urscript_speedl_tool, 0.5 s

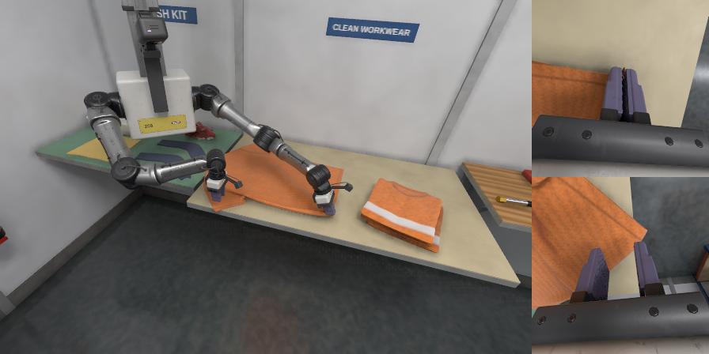R -167 695 856, 0 100 0, -25 0 -97, 32. L 306 715 806, 42 89 -18, -38 0 -92, 3. Base. Camera 1555, 3 57 82, 100 -5 0

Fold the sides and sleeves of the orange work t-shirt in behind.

speedl(in_tool([0.001, 0.004, 0.057, 0.00, 0.00, 0.00]), a=5) # right
rq_move(169) # right
speedl(in_tool([0.000, 0.000, 0.000, 0.00, 0.00, 0.00]), a=5) # left
rq_move(255) # left
set_base([0.000, 0.000, 0.000])
